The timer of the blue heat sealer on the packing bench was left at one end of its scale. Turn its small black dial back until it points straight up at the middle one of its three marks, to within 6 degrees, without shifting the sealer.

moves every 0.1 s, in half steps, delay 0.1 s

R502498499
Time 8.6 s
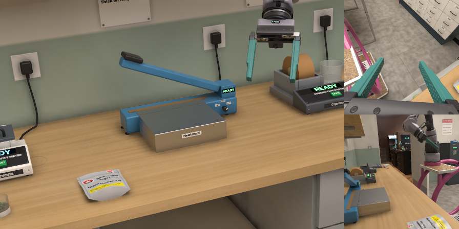C522 R545600539477565427404497527080e625501545

R500502506497504500500
R497508518494512500500
R496516535490522501500
R495520546487530500500
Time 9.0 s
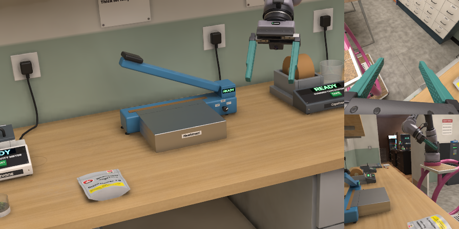C522 R544602543472562427406499535080e624501547

R493524556484534500500
R493526556484536500500
R493526559484536500500
R493526559483536499500
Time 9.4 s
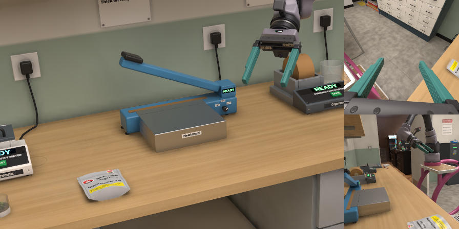C522 R543608555454554429418504557080e622504554

R493526559483536499500
R493526559484536500500
R494526561484536500500
R494526561484536500500
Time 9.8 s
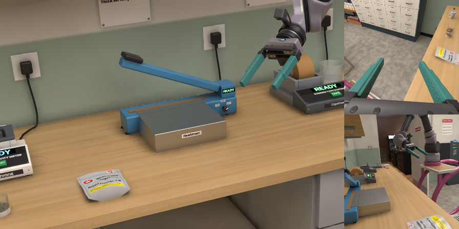C522 R541613568437546437435512575080e619508561

R494526561484536500500
R494526561486536499500
R494526563484536500500
R494526561484536500500
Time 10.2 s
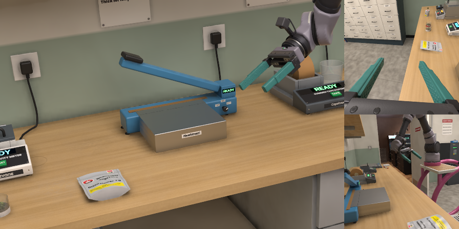C522 R540619581423539450455522587080e616512568

R495528562484536500500
R497526561484536500500e480522523
R495526562483536499500
R494526561483536499500
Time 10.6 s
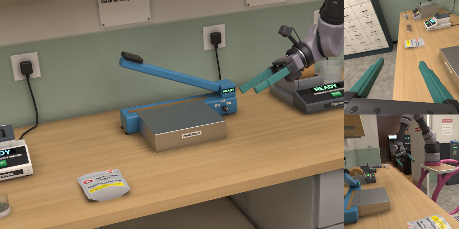C522 R539625594412535467478533592080e612517574

R497528564486536499500
R498528562486536499500
R497528564484536500500
R497526564484536500460
